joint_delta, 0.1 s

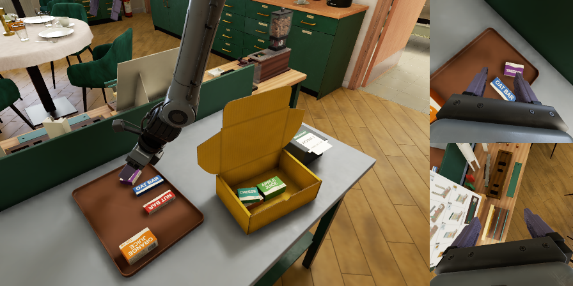R joints 55 22 -55 80 -72 -23 -127, 572 -22 369, 20 46 -86, 95 -30 6, 94. L joints 0 72 -72 81 20 -3 -102, 299 533 102, 59 -5 -80, -10 -100 -1, 57. Torso joints 775. Base. Camera -7 1041 628, 10 -77 -63, -99 -13 0

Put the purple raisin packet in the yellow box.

L525464507500481477474500 B500500500
